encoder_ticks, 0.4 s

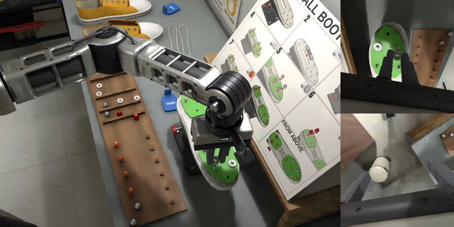R joints 127 34 -89 111 -53 99 -100, 321 -97 355, 0 0 -100, 0 100 0, 110. L joints 89 37 -77 74 -94 102 -41, 539 233 201, 0 0 -100, -98 -22 0, 16. Torso joints 357. Base. Camera 474 -176 873, -5 61 -79, 100 9 0
3492,2437,1040,3306,1442,3176,909,110,3063,2465,1173,2885,978,3207,1584,16,357,0,0,2048

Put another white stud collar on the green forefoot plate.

3492,2438,1040,3306,1442,3176,909,110,3060,2461,1172,2882,975,3202,1584,0,357,0,0,2048
